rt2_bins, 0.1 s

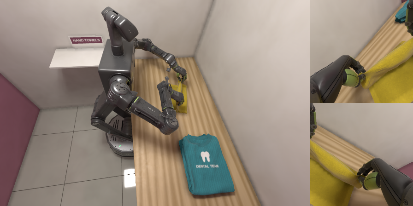R 436 -43 111, 17 2 -99, 98 -12 17, 0, tips 15 47 121, 24 59 126, 4 59 126, -13 52 122, -28 53 109. L 485 179 111, 16 -9 -98, -94 30 -18, 0, tips 16 -43 123, 22 -58 126, 5 -56 126, -13 -50 121, -27 -51 110. Base. Camera 182 -688 1020, 7 56 -82, 100 -1 7

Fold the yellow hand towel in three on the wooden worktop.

0 124 129 125 127 127 128 255 128 128 128 128 128 128 128 128 128 128 128 128 128 128 128 124 129 125 128 128 128 255 128 128 128 128 128 128 128 128 128 128 128 128 128 128 128 128 128 128
